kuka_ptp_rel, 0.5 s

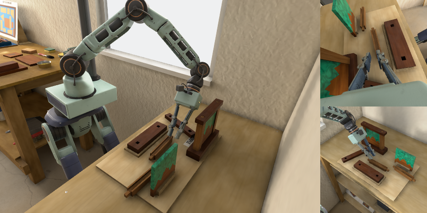R joints -48 46 -20 90 -25 65 126, 515 135 60, 11 -64 -76, -99 -17 1, 22. Torso joints 363. Camera 890 -409 565, -56 66 -51, 74 67 5

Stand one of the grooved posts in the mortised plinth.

PTP_REL {A1 -0.24, A2 -3.96, A3 -1.39, A4 5.32, A5 -0.83, A6 -1.53, A7 0.50}
GRIP(34.0)
